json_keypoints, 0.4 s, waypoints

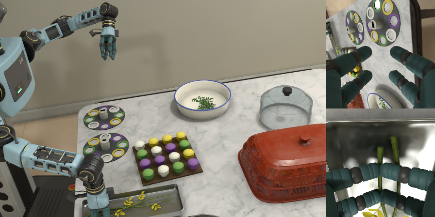R 535 -511 766, -1 1 -100, -23 97 2, 0, tips 19 -6 109, 19 6 108, -19 6 109, -19 -6 109. L 429 261 965, 0 -71 -71, 0 71 -71, 22, tips 19 19 131, 19 -19 131, -19 -19 131, -19 19 131. Base. Camera 899 -1360 1786, -12 82 -57, 99 9 -9
{"right": {"points": [536.3, -512.2, 885.8, 537.2, -520.4, 765.7, 532.5, -501.0, 766.0], "thumb": [18.6, -6.2, 108.6], "index": [18.6, 6.2, 108.4], "middle": [-18.6, 6.2, 108.8], "ring": [-18.6, -5.8, 108.7]}, "left": {"points": [428.5, 346.0, 1050.2, 428.6, 275.9, 950.6, 428.6, 246.4, 980.1], "thumb": [18.9, 19.2, 130.9], "index": [18.6, -18.7, 130.9], "middle": [-18.6, -19.2, 131.2], "ring": [-18.6, 19.4, 131.4]}, "base": [0.0, 0.0, 0.000]}

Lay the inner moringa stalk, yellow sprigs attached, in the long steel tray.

{"right": {"points": [537.3, -512.6, 889.8, 537.6, -522.4, 769.6, 532.1, -498.9, 770.1], "thumb": [18.6, -11.3, 108.8], "index": [18.6, 10.8, 108.6], "middle": [-18.6, 11.4, 108.9], "ring": [-18.6, -10.5, 108.9]}, "left": {"points": [428.4, 345.5, 1051.1, 428.1, 275.5, 951.4, 427.8, 245.7, 981.2], "thumb": [18.8, 19.3, 130.8], "index": [18.6, -18.8, 130.8], "middle": [-18.6, -18.7, 131.1], "ring": [-18.6, 19.3, 131.5]}, "base": [0.1, 0.1, 0.000]}
